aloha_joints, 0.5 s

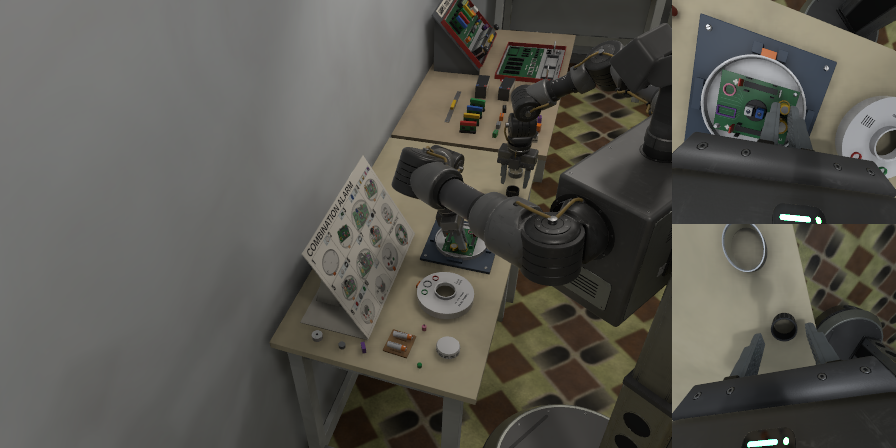R joints 89 29 -126 74 -54 8 23, 586 -321 50, 1 0 -100, -91 -42 -1, 58. L joints 84 -2 -119 68 -55 21 19, 501 -2 46, -24 -17 -95, -58 82 -1, 13. Torso joints 803. Base. Camera -350 964 1227, 64 -41 -65, -60 -79 -9
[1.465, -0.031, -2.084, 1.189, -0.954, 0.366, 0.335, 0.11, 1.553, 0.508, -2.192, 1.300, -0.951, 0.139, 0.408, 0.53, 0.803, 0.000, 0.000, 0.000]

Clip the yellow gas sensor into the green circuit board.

[1.454, -0.037, -2.090, 1.172, -0.949, 0.366, 0.326, 0.06, 1.552, 0.508, -2.193, 1.298, -0.950, 0.139, 0.408, 0.53, 0.803, 0.000, 0.000, 0.000]
